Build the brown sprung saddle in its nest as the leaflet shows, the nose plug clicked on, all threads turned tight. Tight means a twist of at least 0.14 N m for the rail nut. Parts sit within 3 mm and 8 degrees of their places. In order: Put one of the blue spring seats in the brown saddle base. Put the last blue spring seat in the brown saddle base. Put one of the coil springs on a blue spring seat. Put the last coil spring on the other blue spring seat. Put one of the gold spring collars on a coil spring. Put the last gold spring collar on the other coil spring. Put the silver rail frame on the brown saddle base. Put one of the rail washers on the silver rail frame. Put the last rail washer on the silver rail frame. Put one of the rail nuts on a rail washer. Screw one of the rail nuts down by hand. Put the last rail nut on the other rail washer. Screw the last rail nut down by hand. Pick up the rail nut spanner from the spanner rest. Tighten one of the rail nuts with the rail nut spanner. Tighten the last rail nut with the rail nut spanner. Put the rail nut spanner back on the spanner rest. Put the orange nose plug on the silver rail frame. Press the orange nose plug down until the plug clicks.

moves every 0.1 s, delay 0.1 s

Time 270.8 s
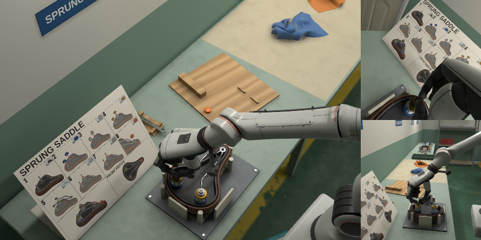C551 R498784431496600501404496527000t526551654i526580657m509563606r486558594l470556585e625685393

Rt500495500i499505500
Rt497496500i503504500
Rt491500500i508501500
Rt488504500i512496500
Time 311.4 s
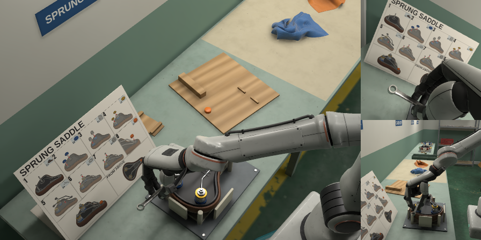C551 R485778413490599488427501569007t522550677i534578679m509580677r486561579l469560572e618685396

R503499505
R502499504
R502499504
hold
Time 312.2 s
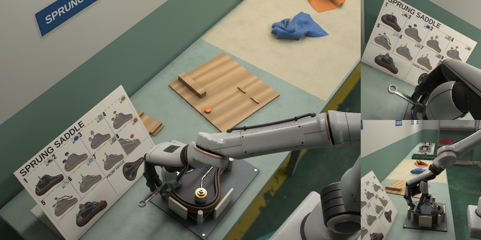C551 R485778416489599488430501572007t522550677i534578679m510580677r486561579l469560572e618685396

R495498509501515500500
R495499510501517500500
R496500510500517500500
R497500510500516500500
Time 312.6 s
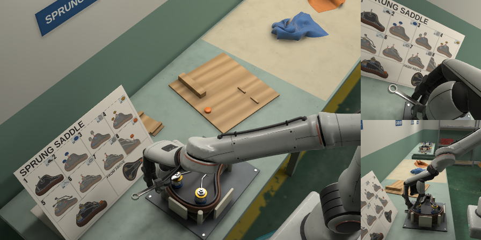C551 R482778419486599491448501586007t522550677i534578679m510580677r486561579l469560572e612685396

R497499510501516499500
R498499511501517499500
R498500511500517500500
R499500511500516500500
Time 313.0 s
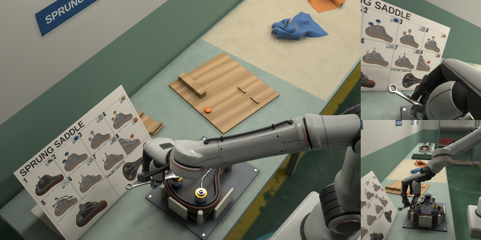C551 R480778424485599495471501596007t523550677i534578679m510580677r486561579l469560572e604686396

R500500511501516499500
R501499511501516499500
R501499511500516500500
R502499511500516500500
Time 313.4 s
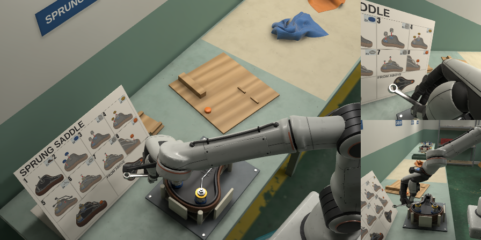C551 R480778428484599498492501600007t523550677i534578679m509579677r486561579l469560572e598687396

R502500511501516499500
R503500510500517499500
R503500510500517500500
R504499510500516500500
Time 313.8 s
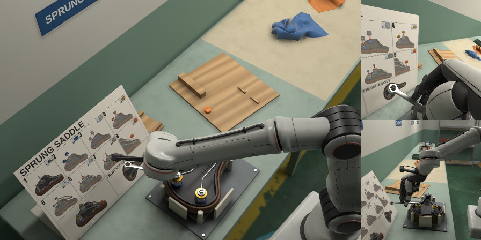C551 R480778433484599502520501598007t523550677i534578679m509579677r486561579l469560572e588690396

R505499510500516499500
R505499510500516499500
R505500510500516499500
R506499509501516500500
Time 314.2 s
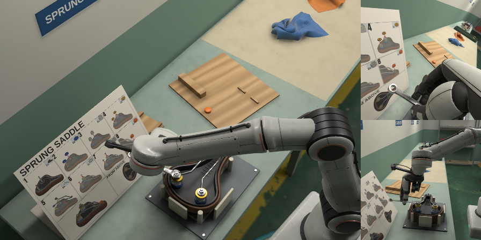C551 R481778437485599506544501590007t523550677i534578679m509579677r486561579l469560572e581692397

R507499509501516500500
R507499509500516500500
R508499509500516499500
R508499508500516500500
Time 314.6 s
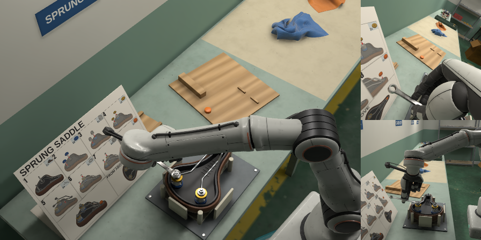C551 R484778442487599510565501576007t522550677i534578679m509579677r486561579l469560572e575695399

R508499507500515500500
R508499506500513500500
R507499505500510499500
R504499503500506499500
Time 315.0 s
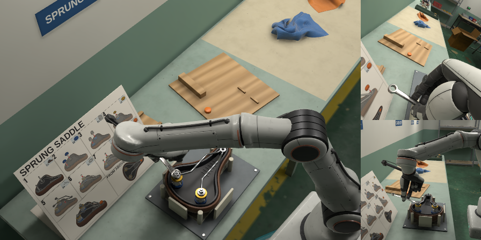C551 R487778444490599513580501560007t522550677i534578679m509579677r486561579l469560572e571697401

hold
hold
R502498500
hold
R504499501500503500500
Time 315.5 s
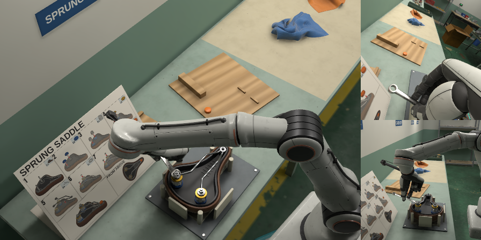C551 R487778445491599513582500558007t522550677i534578679m509579677r486561579l469560572e571698401

R506499503500507500500
R507499504500511500500
R509499504500513500500
R510499504500514500500
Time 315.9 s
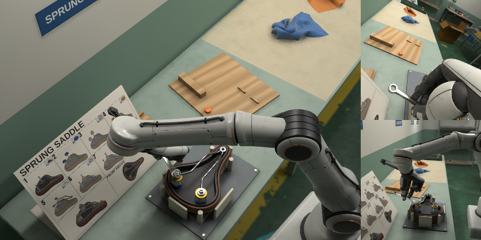C551 R489778446492599514588500547007t522550677i534578679m509579677r486561579l469560572e568699403

R510499504500514500500
R510499504500514500500
R510499503500514500500
R509499502500512500500
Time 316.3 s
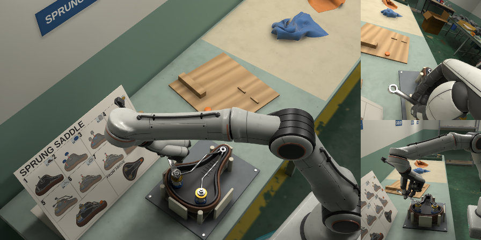C551 R493778448495599516596501527007t522550677i534578679m509579677r486561579l469560572e566701405

R507499502499509500500
hold
R503499501500501499500
hold
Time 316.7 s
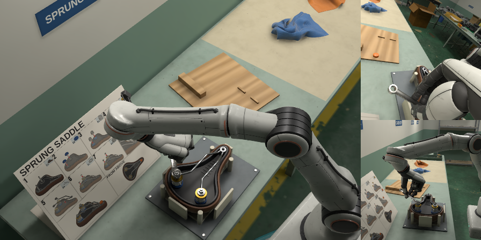C551 R495778448497599515599501517007t522550677i534578679m509579677r486561579l469560572e566702406

R502499500500500500500
hold
hold
R500499500500497500500
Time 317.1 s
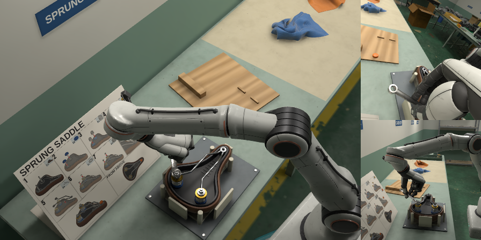C551 R495778448497599516599501516007t522550677i534578679m509579677r486561579l469560572e566702406

R499499499500494500500
R499499500500495500500
R499499502
R498499505
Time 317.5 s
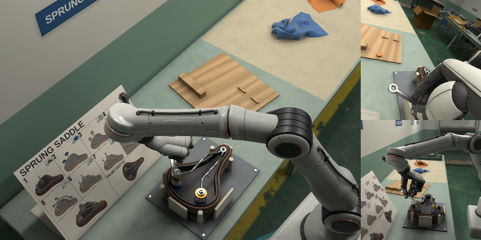C551 R494778448496599515598500522007t522550677i534578679m509579677r486561579l469560572e566701406

R498498507
R497498508
R497498508
R497496508
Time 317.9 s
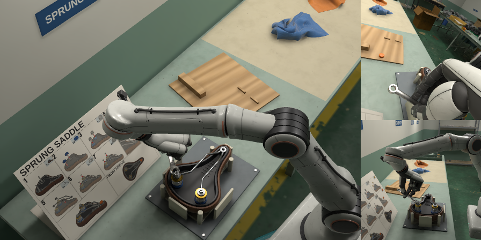C551 R492778451496599515598500522007t522550677i534578679m509579677r486561579l469560572e564703407

R497493506
R498490504
R499487502500499501500
R499484499500495501500
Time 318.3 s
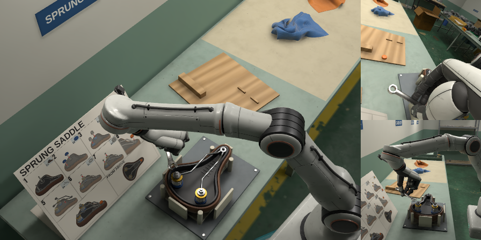C551 R491775454496599515597500522007t522550677i534578679m509580677r486561579l469560572e563704408

R498483497501489500500
R496487494501484500500
R494492492500482500500
R493495491500482500500
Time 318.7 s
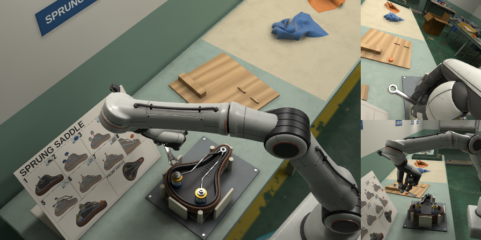C551 R488769452493599514592501540007t522550677i534578679m509580677r486561579l469560572e567701405

R492496491500482500500
R492497490500482501500
R492498491500481501500
R493499490500481501500
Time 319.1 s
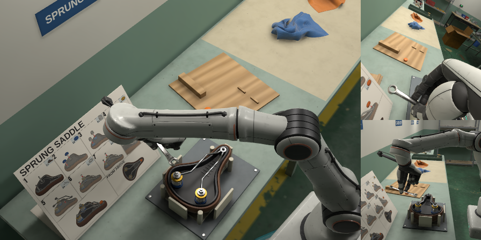C551 R485768448490599512579500561007t522550677i534578679m509580677r486561579l469560572e570698402

R493499491500482500500
R492499491500482500500
R492501491500481501500
R493503491500481501500
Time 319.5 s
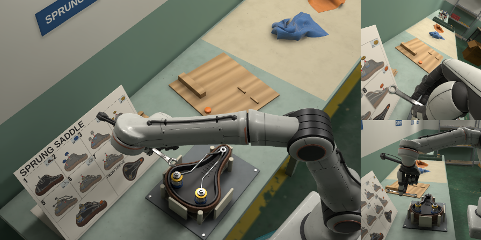C551 R480769444487599508556500583007t522550677i534578679m509580677r486561579l469560572e577694399

R493505492499482501500
R493511492499485501500
R494516493500488501500
R497518495500493500500
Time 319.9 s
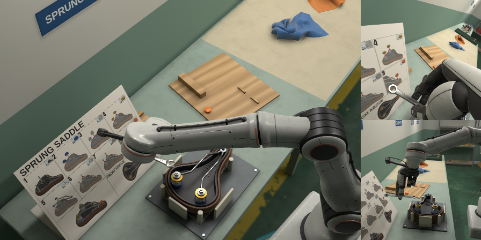C551 R476772440485599504535501594007t522550677i534578679m509580677r486561579l469560572e581692398

R499515498
R501508500500500501500
hold
hold
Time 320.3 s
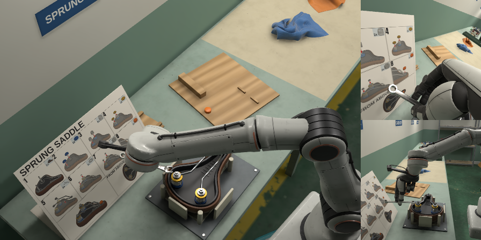C551 R475779439485599504529501596007t522550677i534578679m509580677r486561579l469560572e581692397

hold
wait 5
R502498499
R502498497499500500500
R501498495
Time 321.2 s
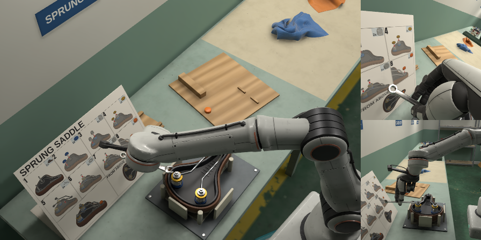C551 R475778438485599503529501596007t522550677i534578679m509580677r486561579l469560572e581692397

R501499494499500500500
R502499494
R503499495
R504499496
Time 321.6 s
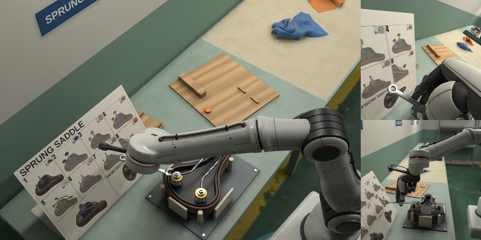C551 R475778436485599502529502596007t522550677i534578679m509580677r486561579l469560572e582692397

R506499497
R506498499
R506498500
R506499500
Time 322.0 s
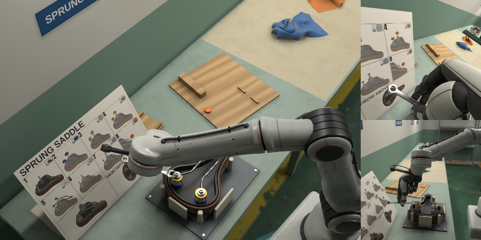C551 R477778435485599502529502596007t522550677i534578679m509580677r486561579l469560572e583692397

R507499500
R506499500
R506499500
R505499500
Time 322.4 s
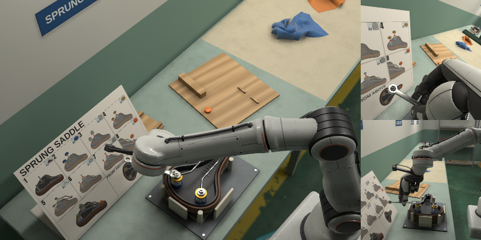C551 R479778435485599502529502596007t522550677i534578679m509580677r486561579l469560572e585691397

R505499500
R504499500
hold
hold
